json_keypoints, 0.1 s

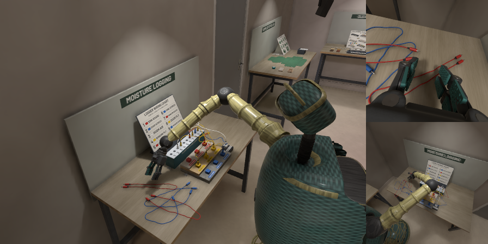R 832 -164 102, 26 58 -78, 91 -41 0, 52. Base. Camera 228 808 1166, 31 -80 -52, -94 -33 -5
{"arm": {"points": [801.6, -233.1, 194.7, 799.7, -149.2, 101.7, 865.3, -178.5, 101.6]}, "base": [0.0, 0.0, 0.000]}

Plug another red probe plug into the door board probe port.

{"arm": {"points": [820.5, -227.3, 183.4, 842.7, -135.7, 101.0, 901.1, -177.5, 101.5]}, "base": [0.1, 0.0, 0.000]}
